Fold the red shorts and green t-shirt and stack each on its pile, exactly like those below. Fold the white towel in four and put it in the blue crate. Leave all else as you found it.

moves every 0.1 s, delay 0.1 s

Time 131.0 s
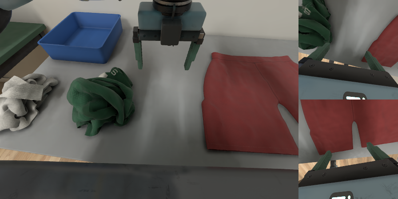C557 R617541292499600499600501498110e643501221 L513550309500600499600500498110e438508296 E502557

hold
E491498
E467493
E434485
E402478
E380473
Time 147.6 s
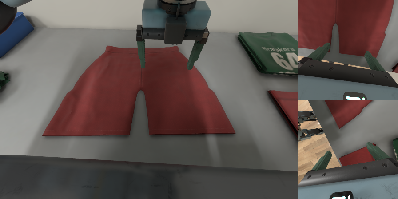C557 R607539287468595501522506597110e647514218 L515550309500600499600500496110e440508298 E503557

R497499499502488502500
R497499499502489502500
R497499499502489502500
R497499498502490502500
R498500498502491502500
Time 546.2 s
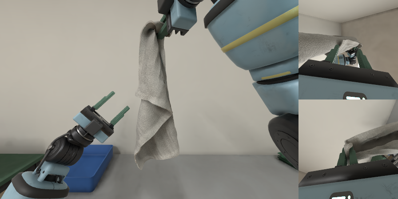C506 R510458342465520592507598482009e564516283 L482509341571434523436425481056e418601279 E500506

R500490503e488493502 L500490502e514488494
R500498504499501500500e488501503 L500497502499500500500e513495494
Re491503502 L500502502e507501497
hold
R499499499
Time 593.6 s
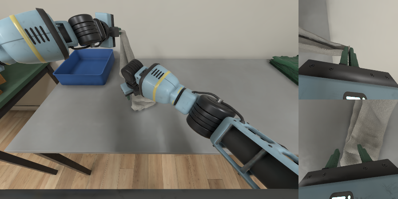C548 R480617359488596527584495554056e546566294 L468546397524531592508405529004e403528290 E500549

R500516500e500504499
R500509500e501501500
R501503500500500500493
R500500500
R499500499500500500489
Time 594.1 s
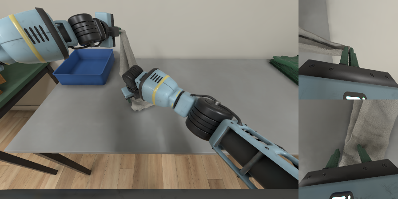C548 R480623359488595527584495554049e545567294 L468545397524530592508405529004e402527289 E500549

R498500499
R498500499500500500495
hold
R499500499500500500493
R498500499
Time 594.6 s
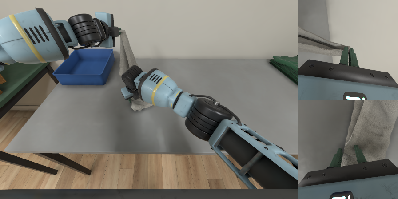C548 R480623359488595527584495554032e545567293 L468546397524530592508405529004e402527289 E500549

R498500499500500500495
R499500499
R499500499500500500494
R499500499
R498500499500500500495
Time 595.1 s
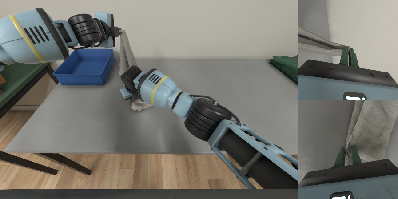C548 R479622358488595527584495554020e544567293 L468546397524530592508405529004e402527289 E500549

R498500499
R498501499500500500492
R498501498500500500492
R498501498
hold
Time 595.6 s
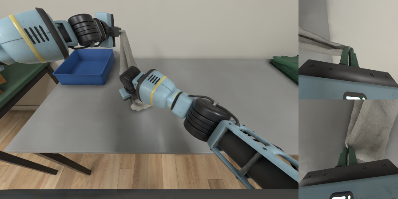C548 R478623357488595527584495554007e544567293 L468546397524530592508405529004e402527289 E500549

R499500500
hold
hold
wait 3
R501495500
R502490500
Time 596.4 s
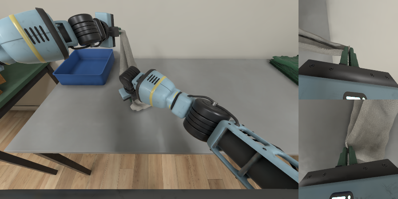C548 R477623357488595527584495554007e543567293 L468546397524530592508405529004e402527289 E500549

R504486500
R504483500
R504482500
R504483500
R503485500
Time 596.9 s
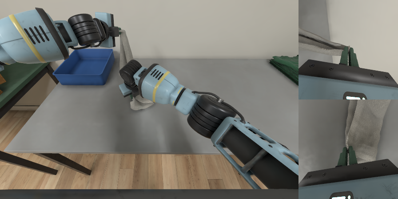C548 R479615357488595528584495554007e547565295 L468546397524530592508405529004e402527289 E500549

R502488500
R502493500
hold
hold
hold
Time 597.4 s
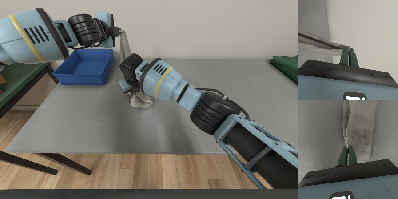C548 R481610357488595527584495554007e549563296 L468546397524530592508405529004e402527289 E500549

hold
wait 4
R499505500
R497509500
R496513500
R496515500
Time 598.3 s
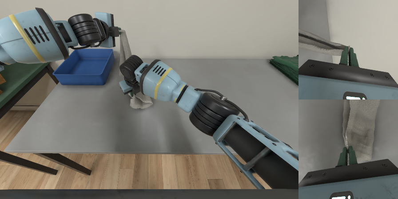C548 R480612357488595527584495554007e548564295 L468546397524531592508405529004e402527289 E500549

R496516500
R497515500
R497513500
R497510500
R498506500
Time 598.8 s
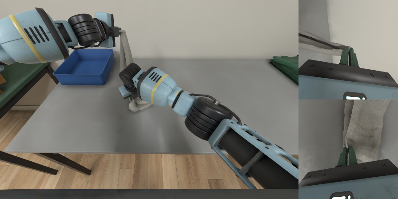C548 R478620357488595527584495554007e544567293 L468546397524531592508405529004e402527289 E500549

R500502500500500500506
R499500499
R498500499
hold
hold
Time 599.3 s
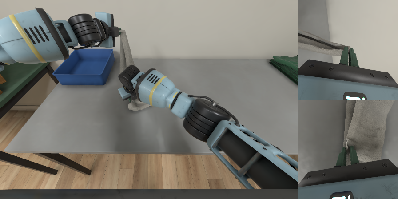C548 R477621357488596527584495554013e543567293 L468546397524530592508405529004e402527289 E500549

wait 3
R500498500
R500497500
R500497500
R500499500500500500494
R501500500500500500494
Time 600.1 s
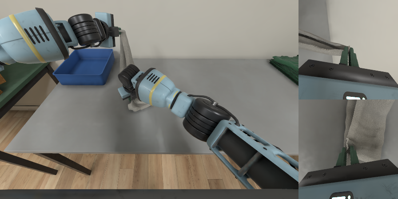C548 R477620357488595527584495554013e543567293 L468546397524530592508405529004e402527289 E500549

R502500501
hold
hold
R500500500500500500490
hold
